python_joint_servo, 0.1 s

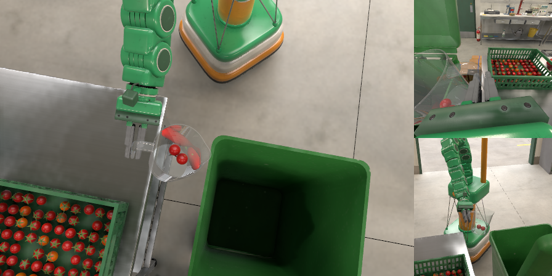R joints -44 10 17 27 -13 -8 146, 712 490 266, 66 65 -36, 74 -65 19, 13. Camera 630 661 983, -10 -14 -98, -82 57 0
arm.servo_j([-0.773, 0.180, 0.304, 0.464, -0.233, -0.143, 2.544])
arm.gripper.move(0.013)

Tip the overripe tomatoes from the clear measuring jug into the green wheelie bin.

arm.servo_j([-0.822, 0.197, 0.227, 0.448, -0.148, -0.153, 2.516])
arm.gripper.move(0.000)
